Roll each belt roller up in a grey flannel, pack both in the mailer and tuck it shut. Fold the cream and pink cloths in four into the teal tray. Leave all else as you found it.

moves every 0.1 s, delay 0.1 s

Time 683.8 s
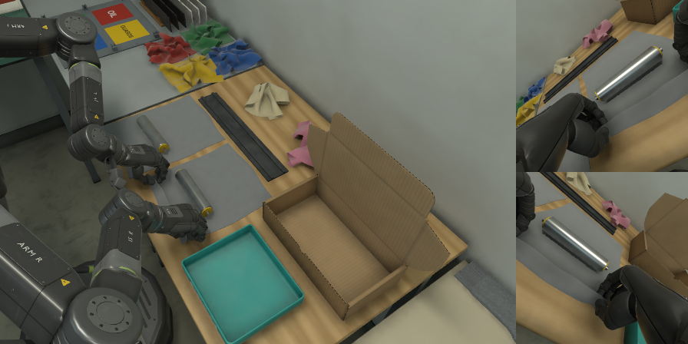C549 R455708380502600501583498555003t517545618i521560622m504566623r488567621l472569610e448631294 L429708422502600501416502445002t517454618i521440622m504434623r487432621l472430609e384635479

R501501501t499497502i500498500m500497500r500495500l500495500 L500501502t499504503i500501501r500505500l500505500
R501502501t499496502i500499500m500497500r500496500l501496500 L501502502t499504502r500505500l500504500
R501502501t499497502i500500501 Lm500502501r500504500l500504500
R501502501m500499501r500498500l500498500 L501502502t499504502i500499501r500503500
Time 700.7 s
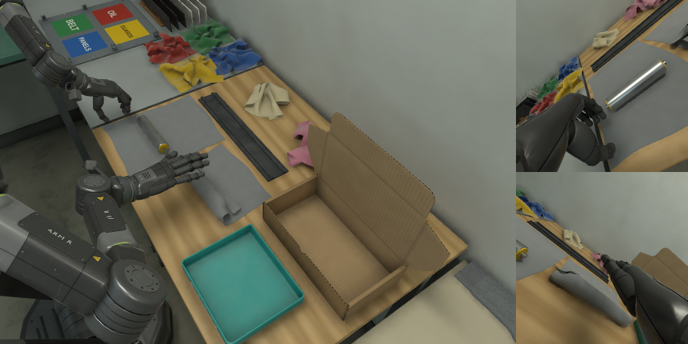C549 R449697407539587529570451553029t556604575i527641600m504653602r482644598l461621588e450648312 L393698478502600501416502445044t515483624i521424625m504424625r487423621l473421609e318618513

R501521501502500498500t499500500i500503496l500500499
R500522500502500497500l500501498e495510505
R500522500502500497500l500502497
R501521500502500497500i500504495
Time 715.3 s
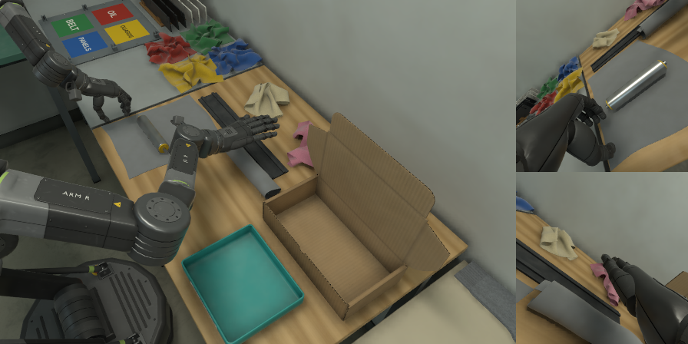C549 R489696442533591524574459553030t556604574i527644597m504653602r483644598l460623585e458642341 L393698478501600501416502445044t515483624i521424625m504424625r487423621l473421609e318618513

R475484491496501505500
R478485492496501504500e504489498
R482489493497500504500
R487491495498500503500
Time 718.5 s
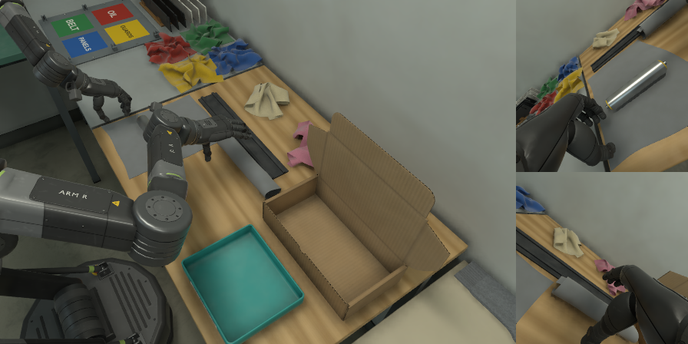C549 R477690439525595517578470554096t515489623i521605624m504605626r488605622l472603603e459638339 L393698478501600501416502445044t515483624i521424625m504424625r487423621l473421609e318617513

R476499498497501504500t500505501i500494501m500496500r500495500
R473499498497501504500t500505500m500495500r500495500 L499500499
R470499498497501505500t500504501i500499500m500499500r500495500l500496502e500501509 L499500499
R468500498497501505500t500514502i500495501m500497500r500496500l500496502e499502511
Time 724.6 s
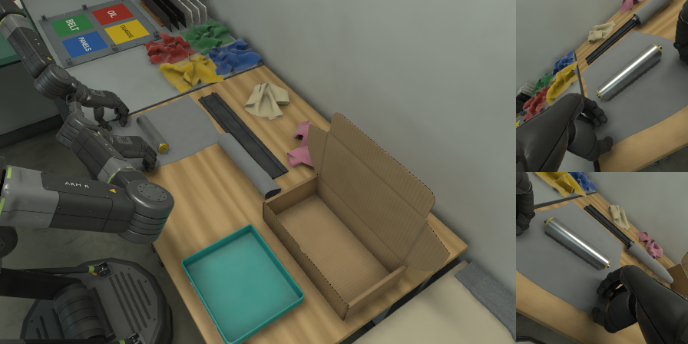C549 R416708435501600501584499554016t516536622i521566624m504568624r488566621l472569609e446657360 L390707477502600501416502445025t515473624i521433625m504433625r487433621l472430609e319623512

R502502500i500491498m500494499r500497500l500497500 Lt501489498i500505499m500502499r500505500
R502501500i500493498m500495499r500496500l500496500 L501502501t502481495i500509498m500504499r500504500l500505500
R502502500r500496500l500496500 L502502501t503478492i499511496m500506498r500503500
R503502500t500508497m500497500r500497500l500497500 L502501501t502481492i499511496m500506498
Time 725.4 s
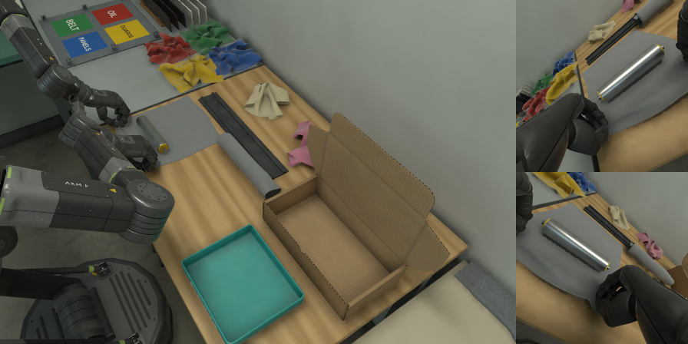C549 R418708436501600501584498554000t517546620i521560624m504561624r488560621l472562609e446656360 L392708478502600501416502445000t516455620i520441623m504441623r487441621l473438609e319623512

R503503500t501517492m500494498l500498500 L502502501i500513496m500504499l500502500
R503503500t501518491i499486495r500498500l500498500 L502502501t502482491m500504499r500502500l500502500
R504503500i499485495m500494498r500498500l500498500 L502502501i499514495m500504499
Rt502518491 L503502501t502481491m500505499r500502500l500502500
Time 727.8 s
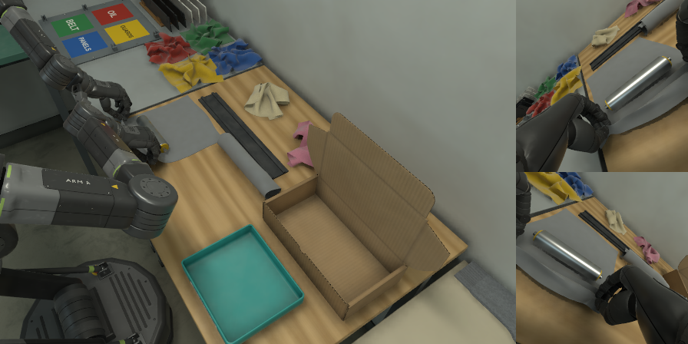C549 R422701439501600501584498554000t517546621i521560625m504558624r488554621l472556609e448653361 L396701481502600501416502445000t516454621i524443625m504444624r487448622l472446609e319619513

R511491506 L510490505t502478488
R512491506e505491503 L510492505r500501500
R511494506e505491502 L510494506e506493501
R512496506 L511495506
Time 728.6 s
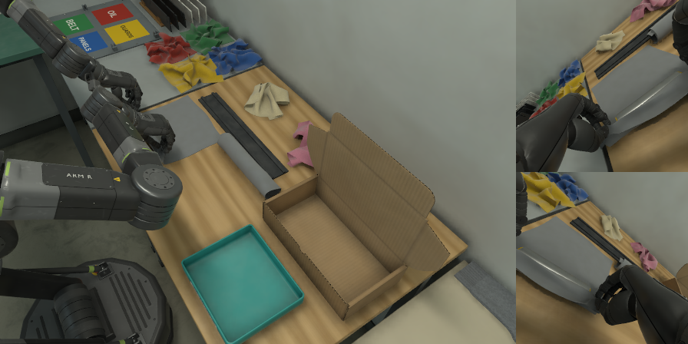C549 R432697445501600501584499554000t517546621i521560625m504558624r488554621l472556609e451648363 L404697486501600501416502445000t516454621i524443625m504444624r487449622l472446609e324616513

R510499505 L509498505
R509500504 L509500505
R509501504 L508501504
R509502504 L507502504
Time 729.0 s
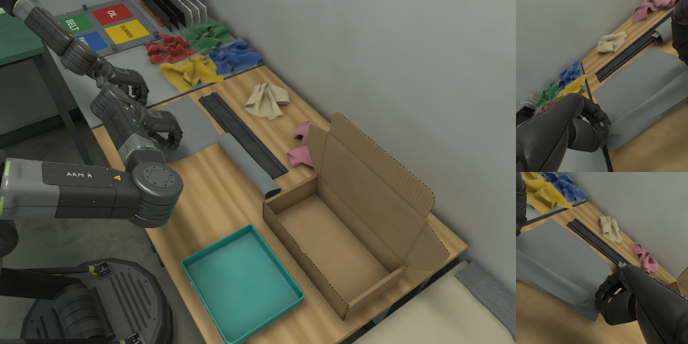C549 R436697448501600501584499554000t517546621i521560625m504558624r488554621l472556609e451647363 L409697489501600501416502445000t516454621i524443625m504444624r487449622l472446609e326616513

R507502503 L506502503
R505502502 L505502503
R504501501 L503501501
hold
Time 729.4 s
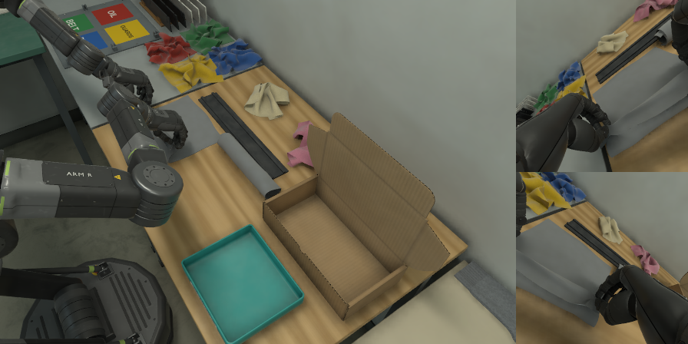C549 R439698450501600501584499554000t517546621i521560625m504558624r488554621l472556609e451647363 L411698491501600501416502445000t516454621i524443625m504444624r487449622l472446609e328616513

hold
hold
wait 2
R499499498
hold
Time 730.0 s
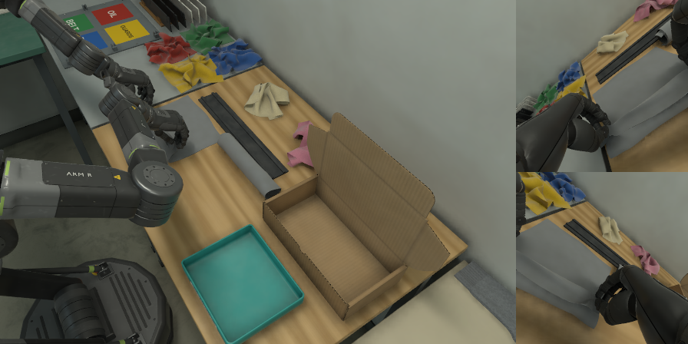C549 R439698450501600501584499554000t517546621i521560625m504558624r488554621l472556609e451647363 L411698491502600501416502445000t516454621i524443625m504444624r487449622l472446609e328616513

hold
R500499498
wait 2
R503500501 L503500501
R506502503 L506502503
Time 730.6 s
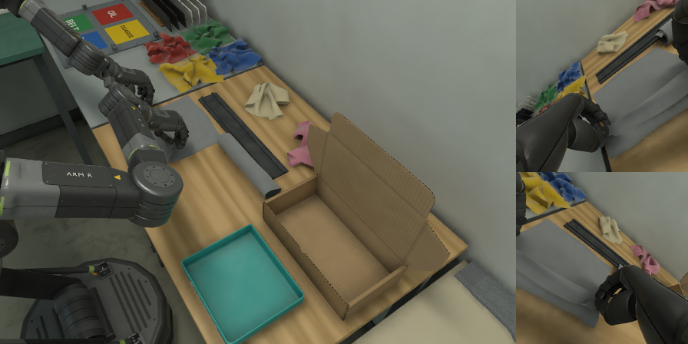C549 R439698450501600501584499554000t517546621i521560625m504558624r488554621l472556609e451647363 L411698491502600501416502445000t516454621i524443625m504444624r487449622l472446609e328616513

R507503505 L507503503
R507504505e500497504 L508504503
R506504504 L507504502
R505505503 L505505502
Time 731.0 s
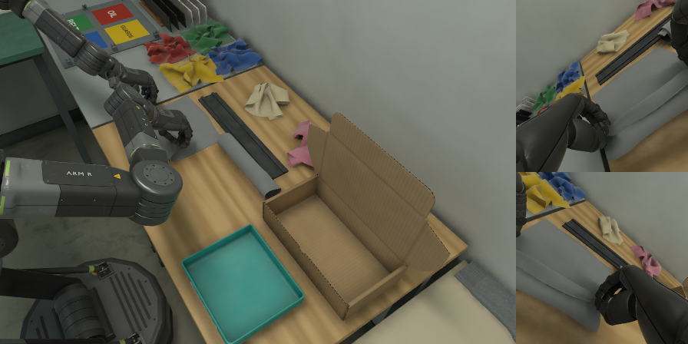C549 R442700452501600501584499554000t517546621i521560625m504558624r488554621l472556609e451646365 L415700492501600501416502445000t516454621i524443625m504444624r487449622l472446609e331617513

R503506501 L503505501
R501506500 L502506500e506501499
R501507499 L501507499
R501507499 L501506499
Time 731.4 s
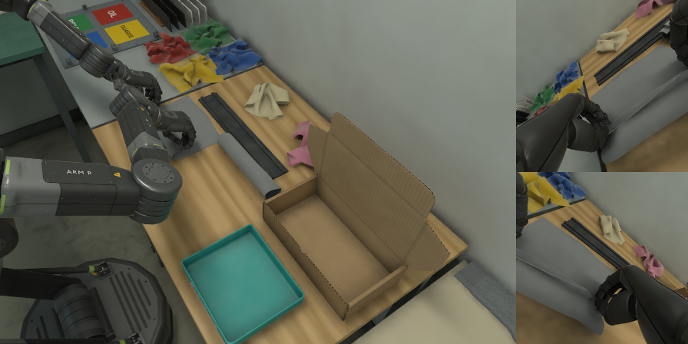C549 R444703453501600501584499554000t517546621i521560625m504558624r488554621l472556609e450648365 L416703493502600501416502445000t516454621i524443625m504444624r487449622l472446609e333618512

R500506498 L499506499
R499504498 L499504499
L499502499
R500500499
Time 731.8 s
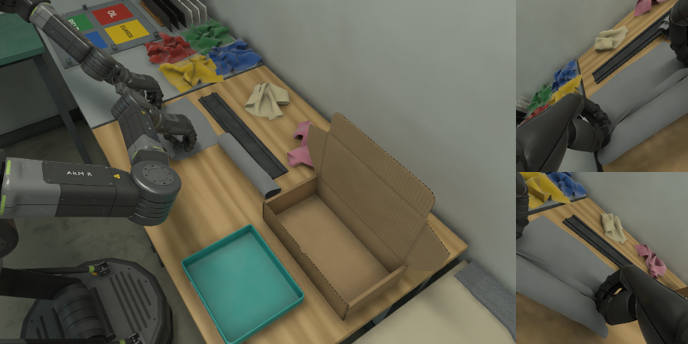C549 R444705453501600501584499554000t517546621i521560625m504558624r488554621l472556609e450649365 L416705493502600501416502445000t516453621i524443625m504444624r487449622l472446609e333619512

hold
hold
hold
Rt501516493i500485495m500495498 Lt502480490i496516493m501507497r500499500
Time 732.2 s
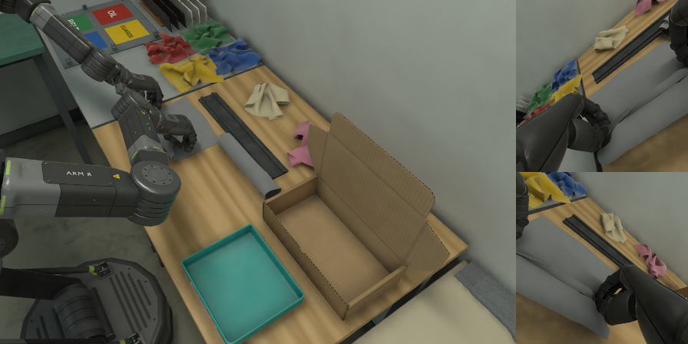C549 R444705454501600501584499554000t517546621i521560625m504558624r488554621l472556609e449649365 L416705493501600501416502445000t516453621i524443625m504444624r487449622l472446609e333619512

R501499499t501514494i500486495 L500499499t501492497i497509497m501503499r500496500l500497500
R502499499t500508497i500489496m500497499r500501500l500501500 L501499500t499507502i497501499m500498500r500493500l501494500
R502499500t498496501i499496499m501500500r500505500l500505500 L502499500t499512503i498498500m500497501r500493500
R502499500t498488503i499501500m500503501r500508500l500507500 L502499500t499515503i497496500m500494501r500493500l500494500
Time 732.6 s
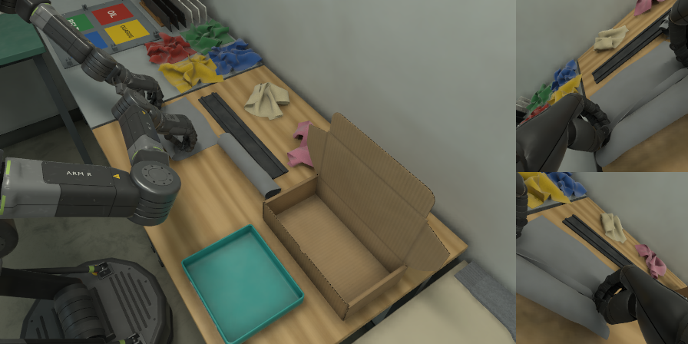C549 R444705454501600501584499554000t517545621i522560626m504559625r488555621l472556609e450649365 L416705494501600501416502445000t516456622i523442626m504443625r487444621l472442609e333619512

R502499500t498487503i499501500r500506500 L502498500t499512502m500497501r500497500
R502499500t498484502i500505500m500505500r500506500l500507500 L502498500t499509501i499495500m500495500r500494500l500493500
R502499500t499494501i500502500m500502500r500502500l500502500 L502498500t500502500i500498500m500499500r500498500l500497500
R502499500t500493500i500505500m500505500r500505500l500505500 L502498500t500503500i501495500m500495500r500494500l500494500
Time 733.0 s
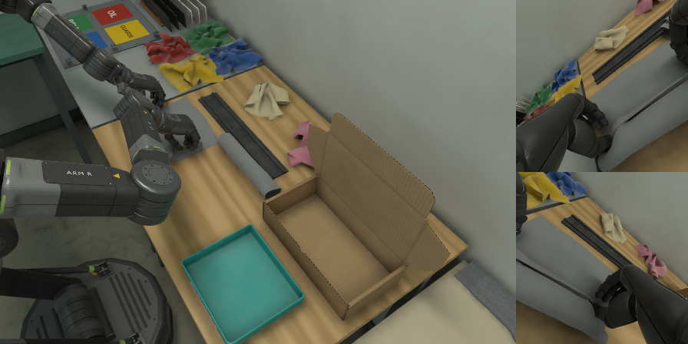C549 R445705454501600501584499554017t515531624i521562625m504562625r488563621l472565609e450648365 L417705494501600501416502445018t515471625i520438626m504438625r487438621l472436609e334619512

R501498500t500497500i500502500m500502500r500502500l500502500 L501498500t500501500i500498500m500498500r500498500l500498500
R501497499t500495500i500505500m500505500r500505500l500505500 L501498500t500504500i500495500m500495500r500495500l500495500
R501496499t500499500i500502500m500502500r500502500l500503500 L500497500t500501500i500499500m500498500r500499500l500498500
R502494498t500497500i500505500m500505500r500505500l500505500 L500494500t500504500i500496500m500495500r500495500l500495500
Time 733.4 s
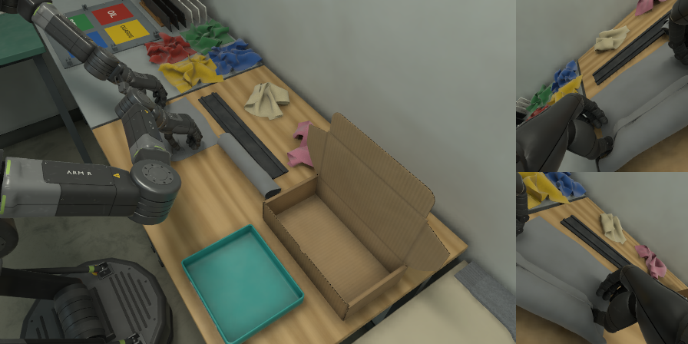C549 R446705454501600501584499554025t515526624i521566625m504567625r488567621l472569609e450648365 L418705495501600501416502445024t515473625i521433626m504434625r487433621l472431609e334619512

R501492498i500502500m500502500r500502500l500502500 L499491500t500502500i500499500m500499500r500498500l500499500
R501488497t500496500i500504500m500504500r500504500l501504500 L499488500t500505500i500495500m500496500r500495500l500496500
R501485497t500498500i500502500m500502500r500502500l501502500 L499485500t500502500i500499500m500499500r500499500l500499500
R502484497t500496500i500504500m500504500r500504500l500504500 L499483500t500505500i500495500m500495500r500496500l500495500
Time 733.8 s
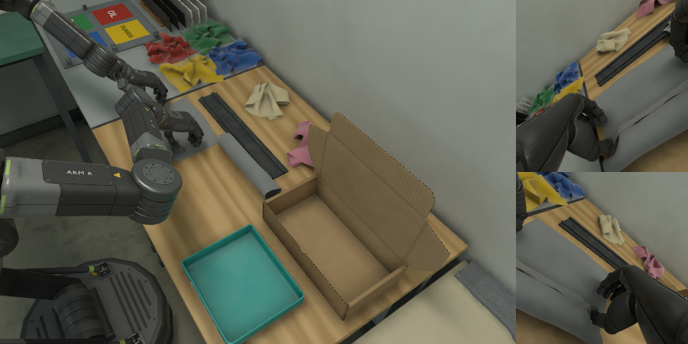C549 R447701454501600501584499554032t515523624i521570625m504570625r488571621l472573609e451646364 L418701495502600501416502445031t515476625i521430626m504430626r487429621l472428609e332617513

R501484497t500498500i500502500m500502500r500502500l500502500e506490499 L499483499t500501500i500499500m500499500r500499500l500498500
R501484496t500495500i500504500m500504500r500504500l500504500 L499484499t500505500i500495500m500495500r500495500l500495500
R501484496t500498500i500502500m500502500r500502500l500502500 L499484499t500502500i500499500m500499500r500499500l500499500e498489501
R501487497t500496500i500504500m500504500r500504500l500504500 L499487499t500505500i500496500m500495500r500495500l500496500
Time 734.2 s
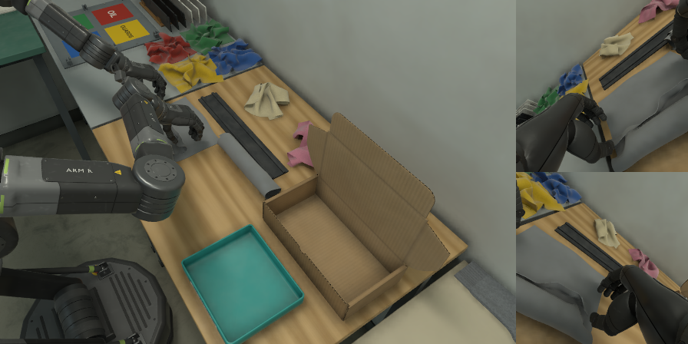C549 R447695453501600501584498554039t514520624i521574625m504574625r488575621l473577609e453643364 L417695496502600501416502445039t515480625i521426626m504426626r487426622l472424610e331613513

R501491498 L499491499i500497500
R500495498 L499495499
R500497499
hold
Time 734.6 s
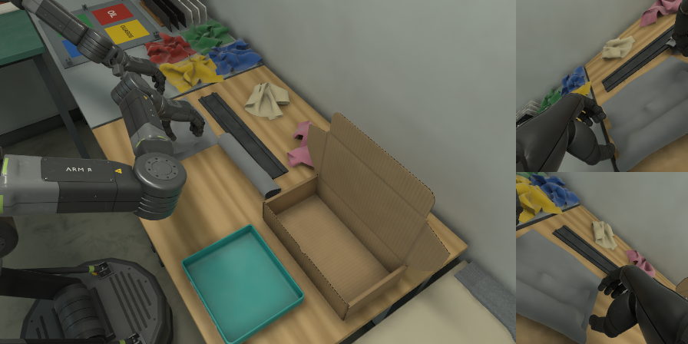C549 R448692453501600501584499554045t514517624i521577625m504577625r488578621l472580609e454642364 L417692496502600501416502445046t514483625i521423626m504422626r487422622l472421610e330612513

hold
hold
R504497496t501498500i500502500m500501500r500502500l500502500 L499498494501500499500t501502500i500498500m500498500r500498500l500497500
R510496494m500502500 L498497490502500498500m500499500l500498500
R515494492t500497500i500503500m500503500r500503500l500503500 L497496485502500496500t500505500i500495500m500496500r500496500l500495500
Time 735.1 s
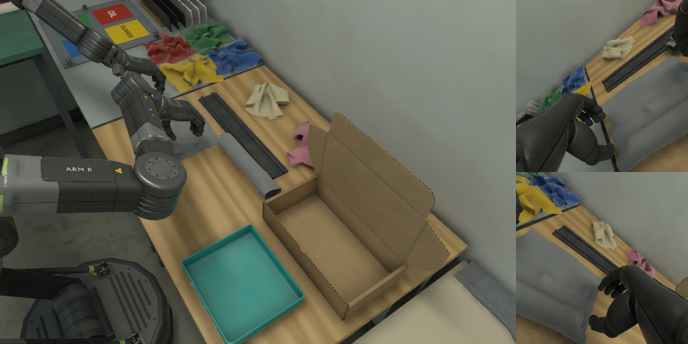C549 R449691452501600501584499554047t515516624i521578625m504578625r488579621l472581609e454641362 L417692495502600502416503445048t515484625i521422626m504421626r487421622l472419610e330612513

R518494490 L497496482503500495500t500502500i500498500m500499500r500499500l500499500
R521493489t500497500i500502500m500502500r500502500l500502500 L496496480504500495500t500505500i500495500m500495500r500495500l501496500
R523492489i500502500m500502500r500502500l500502500 L496496479504500495500t500502500i500498500m500498500r500498500l501498500
R525492488t500497500i500503500m500502500r500503500l500503500 L495497478504499494500t500506500i500495500m500494500r500494500l501497500
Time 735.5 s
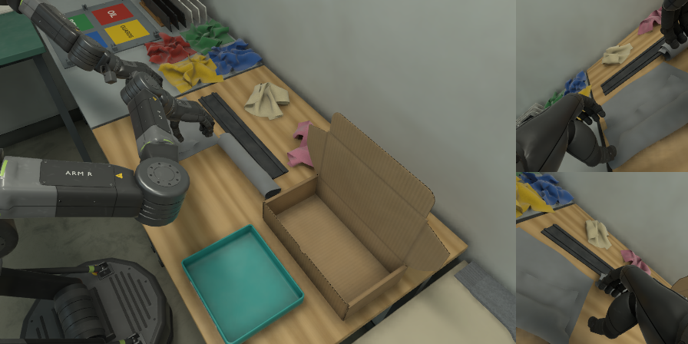C549 R457689449501600501584499554052t515513624i521580625m504581625r488581621l472583609e457639357 L416690488509599506417511445056t515489625i521417626m504418626r487417622l472415610e330615513

R524493488l500502500 L495497478504499494500t500502500i500498500m500498500r501498500l500498500
R523495488t500497500i500503500m500503500r500503500l500502500 L496497478504500494500t500506500i500494500m500494500r501494500l500495499
R523496488e506492487 L496497478504500494500t500503500i500497500m500497500r500498500l500497499e511509497
R523498488t500496500i500503500m500504500r500503500l500503500 L496500478504500494500t500507500i500493500m500493500r500493500l500494498e512511497
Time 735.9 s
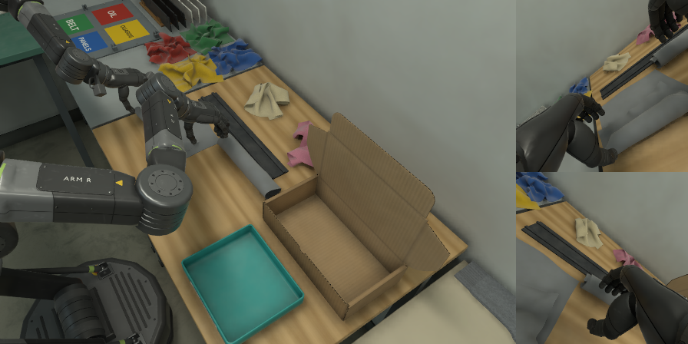C549 R467687444501600501584499554058t515510624i521584625m504583625r488584621l472586609e459637351 L415689479518598512419522446066t515493625i521413626m504413626r488412622l473410609e334620512

R523499488t500498500m500502500 L496502478504499494500t500503500i500497500m500497500r500497500l500497499e514515495
R523500488500499500500t500495500i500504500m500504500r500504500l501504499 L496504477505499493500t500507500i500493500m500493500r500493500l500494498e516520493
R525501487t500498500i500502500m500502500r500502500l501501500 L496506477506500492500t500504500i500497500m500497500r500497500l500497499e517521492
R525502487500499500500t500495500i500505500m500505500r500505500l500504499 L495508476506500492500t500508500i500493500m500493500r500493500l500494497
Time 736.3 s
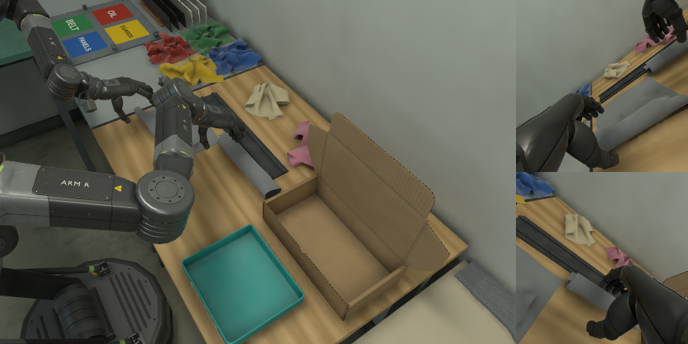C549 R477687440501600500583499555066t515506624i521587625m504587625r487588621l472590609e461635345 L413691470527594519422533447078t515500625i521406626m504406626r488406622l473405607e340627509

R524502488500498501500t500498500i500502500m500502500r500502500l500501499 L495507477505500492500t500504500i500497500m500496500r500496500l500496498
R521503489t500494500i500505500m500506500r500506500l500505498 L495507478504500493500t500507499i500493499m500492499r500492500l500494497
R519502490500499500500t500497500i500502500m500502500r500502500l500502499 L497506482504500494500t500503500i500496500m500496500r500496500l500497499
R514501492500499500500t500494500i500506500m500506500r500506500l500504499 L497505485504500495500t500507499i500493499m500493500r500493500l499495497
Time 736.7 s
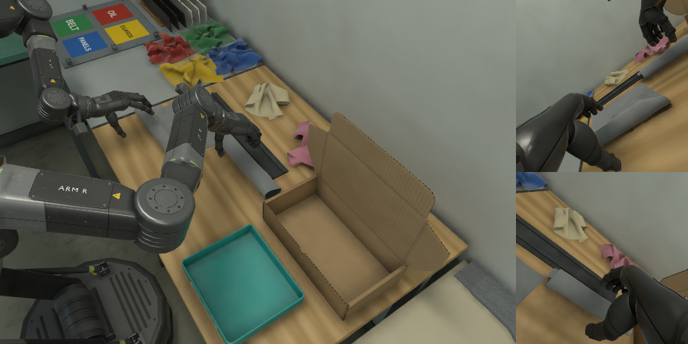C549 R487689435500600500582500557075t515502624i521592626m504592625r487593622l472594607e461634341 L412693462537589525426545450092t515507624i521399625m504399625r487399622l472399604e346637505

R511501494l500503499 L497504489503500496500
R505500496r500503500 L498502494
R501499498 Ll501500500
Ll501500500
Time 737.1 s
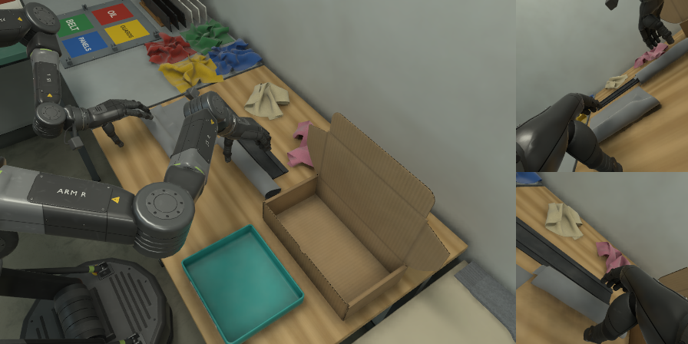C549 R491689433500600500582500557084t515497624i521596626m503596625r487597622l472597606e461634340 L412695458541587528429550451096t515512623i521395624m504394626r487393622l472395602e348641502

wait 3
R499499500
R499499501 L499500500
Le503498500
hold
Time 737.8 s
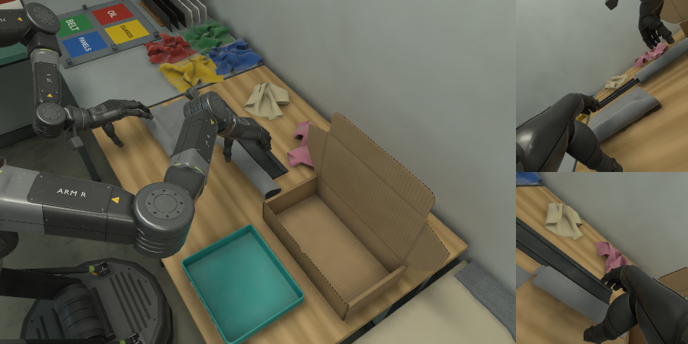C549 R491689433500600500582500557084t515497624i521596626m503597625r487597622l472597606e461634340 L412695458541587528428550451096t515512623i521394624m504394626r487393622l472396602e348640502

hold
L499499500
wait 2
Lt501499501l500501501
Lt509499501i500496499m500498500
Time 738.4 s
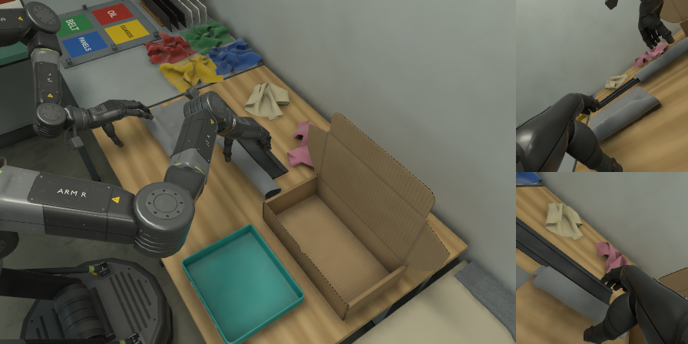C549 R491689433500600500582500557084t515497624i521596626m503597625r487597622l472597606e461634340 L412695458541587528428550451096t515512623i521394624m504394626r487393622l472396602e348640503

Lt540470500i501489495m500488498r500496498l499500500
Lt559439486i503475485m500479495r499488495l497495497
Lt548414465i505469478m501467487r496471484l493490493
Lt506412453i504478482m501465479r496471482l490482485
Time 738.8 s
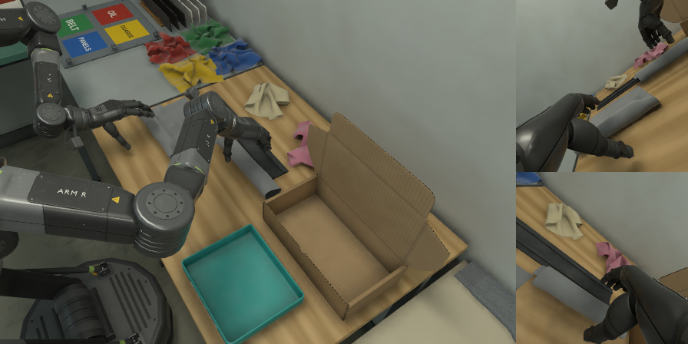C549 R491689433500600500582500557084t515497624i521596626m503597625r487597622l472597606e461634340 L412695458541587528428550451081t566473618i523376615m504378623r487385619l471394602e348640503

Lt483439464m501480486r497481487l490484484
Lt479469481i501496496m500490491r498490491
Lt488490495i501495495m500495495r499494494l498497495
Lt494497500l500500499
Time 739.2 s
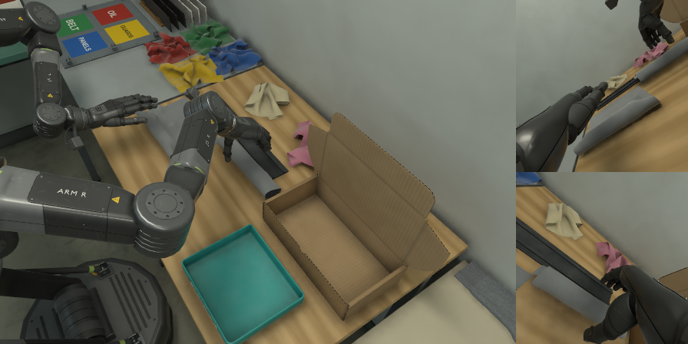C549 R491689433500600500582500557084t515497624i521596626m503597625r487597622l472597606e461634340 L412695458541587528428550451029t560398575i526359600m505350605r483359601l460378587e348640503

L499502499t497498499i500499498
L499506499i500500499r500499499l499500500
L499512499i500501500l499497496
L499516500i500501500
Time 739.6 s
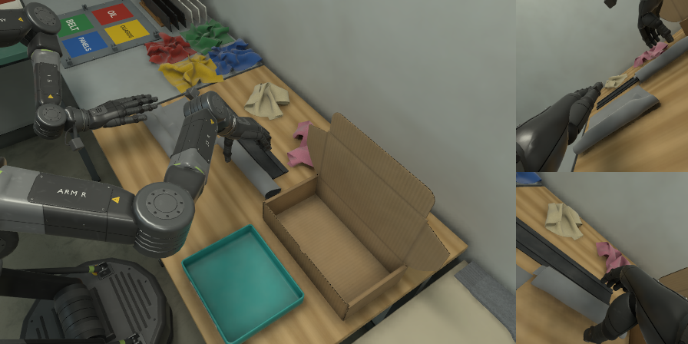C549 R491689433500600500582500557084t515497624i521596626m503597625r487597622l472597606e461634340 L412697458541587528428550451028t556396574i527359601m505346602r482355598l461380589e348641502

L499518500i500496495
L499519500t501501500
L499521499e493515494
L499521499t500500501e492516493
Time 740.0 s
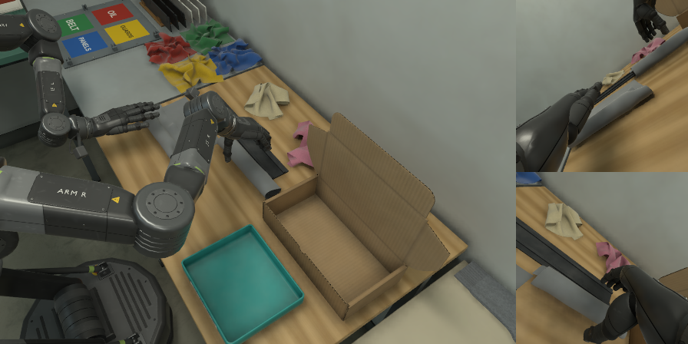C549 R491689433500600500582500557084t515497624i521596626m503597625r487597622l472597606e461634340 L412705458541587528428550451028t556396574i526359600m505346602r482355597l461379588e347646500

L499520500i500501500e496512494
R498499500 L499518500500500500500
L499514500i501497496
L499510499i501495494
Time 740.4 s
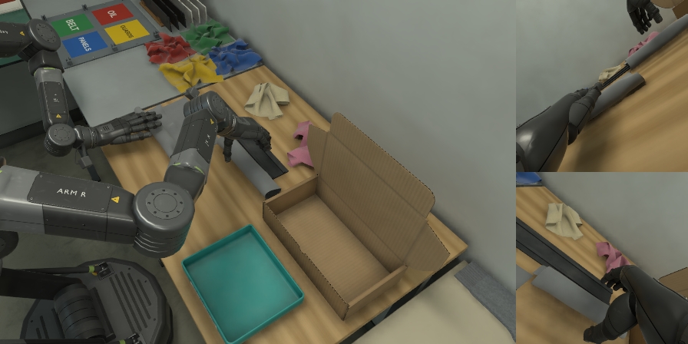C549 R491689433500600500582500557084t515497624i521596626m503597625r487597622l472597606e461634340 L412714459541587528428550451027t556396575i526362603m505346602r482355597l461379588e345651498

L499506499
hold
Li500497496
Li500500499
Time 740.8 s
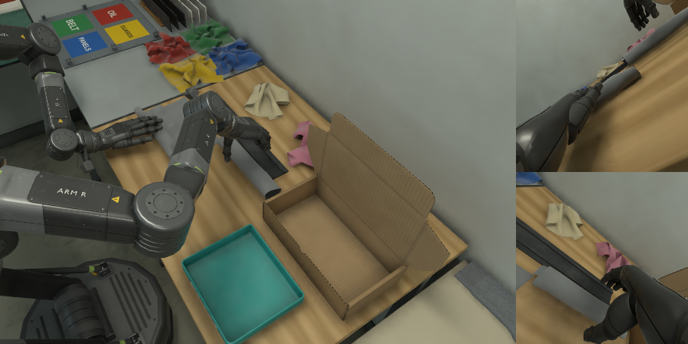C549 R491689433500600500582500557084t515497624i521596626m503597625r487597622l472597606e461634340 L412716458541587528428550451028t556396575i526359600m505346602r482355597l461379588e345652497

Li500500498
Li500499498
L500501500i501496493
L500503500i500499496
Li501496491
Li500498495
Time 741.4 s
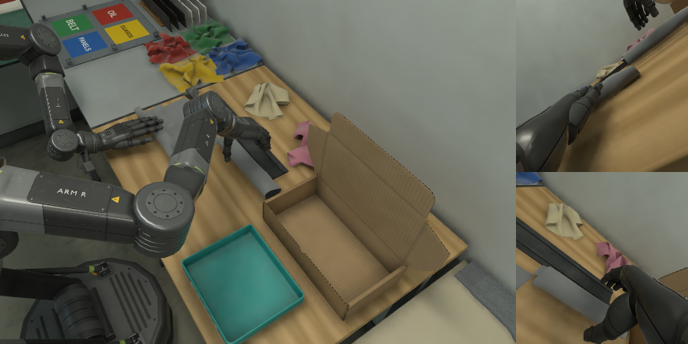C549 R491689433500600500582500557084t515497624i521596626m503597625r487597622l472597606e461634340 L412717458541587528428550451029t556396575i527357596m505346602r482355597l461379588e345652497

L499500500i500499498
Li500501503
L499501500i500502505
Li500502504
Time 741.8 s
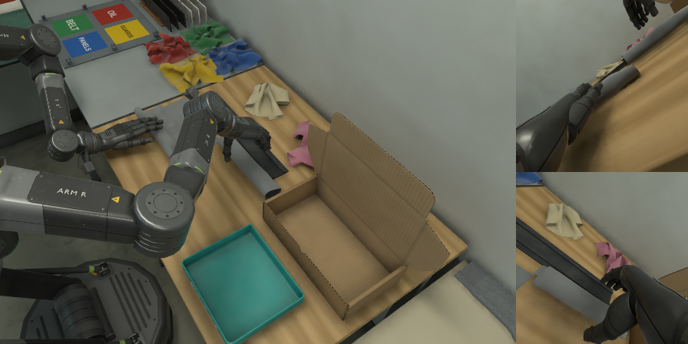C549 R491689433500600500582500557084t515497624i521596626m503597625r487597622l472597606e461634340 L412717459541587528428550451030t556396575i527356596m505346602r483355597l461379588e345652497

L500501499i500500501
Li500501501
L499501499
Li500502502
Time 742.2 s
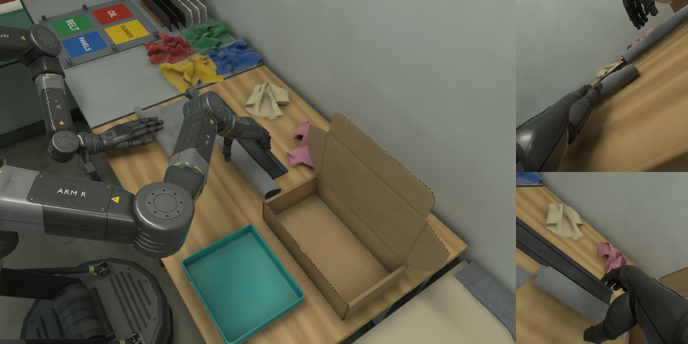C549 R491689433500600500582500557084t515497624i521596626m503597625r487597622l472597606e461634340 L412718458541586528429550451030t556396575i527355595m505346602r482354597l461379588e345653496

Lr500501501
Li500502503
Lr500502502
Li500503503
